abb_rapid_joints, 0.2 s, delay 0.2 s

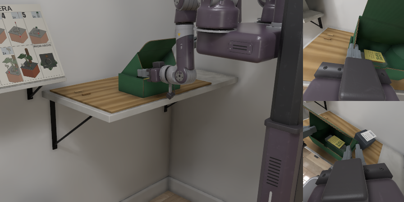R joints 8 4 82 100 -31 -71 -30, 423 -133 196, 83 37 -41, 53 -74 41, 15. L joints -28 44 89 57 28 -91 5, 453 100 108, 99 1 -12, 1 -100 2, 2. Torso joints 855. Base. Camera -561 1142 434, 65 -70 -29, -73 -68 3
T_ROB_R: MoveAbsJ [8.3,3.9,82.5,99.6,-31.0,-70.6,-30.1], vmax, fine, tool0;
T_ROB_R: g_MoveTo 15.5;
T_ROB_L: MoveAbsJ [-27.8,44.0,88.9,56.6,28.2,-91.2,5.5], vmax, fine, tool0;
T_ROB_L: g_MoveTo 2.3;
Set_torso [855.1];
Set_base [0.0,0.0,0.0];

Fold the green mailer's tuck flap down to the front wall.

T_ROB_R: MoveAbsJ [12.6,-3.0,66.7,101.0,-68.1,-51.5,-38.7], vmax, fine, tool0;
T_ROB_R: g_MoveTo 18.5;
T_ROB_L: MoveAbsJ [-28.0,44.1,88.8,56.4,28.6,-91.2,5.2], vmax, fine, tool0;
T_ROB_L: g_MoveTo 3.0;
